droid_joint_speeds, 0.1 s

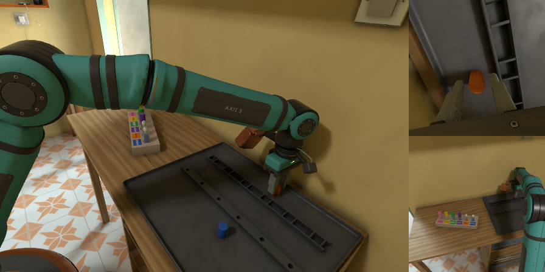R joints 28 27 80 0 73 -109, 815 -394 807, 0 0 -100, -99 14 0, 38. Camera 289 -605 1278, 60 61 -51, 73 -68 5

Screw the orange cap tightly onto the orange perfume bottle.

[0.00, 0.00, 0.00, 0.00, 0.00, 0.00, 0.66]
